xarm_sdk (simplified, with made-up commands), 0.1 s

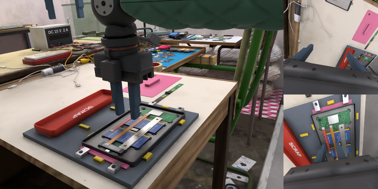R 593 80 48, 0 0 -100, -10 -99 0, 30. L 778 399 235, 0 0 -100, 0 -100 0, 110. Camera 239 -161 253, 80 46 -37, 48 -88 -6
right.set_servo_cartesian([593.1, 79.8, 48.4, 179.7, 0.0, -6.0])
right.set_gripper_position(230)
left.set_servo_cartesian([777.5, 399.3, 235.2, 179.9, 0.1, 0.0])
left.set_gripper_position(850)

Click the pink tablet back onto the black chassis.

right.set_servo_cartesian([630.6, 90.9, 49.1, 179.8, -0.1, -6.0])
left.set_servo_cartesian([777.4, 399.4, 235.2, 179.9, 0.2, 0.0])
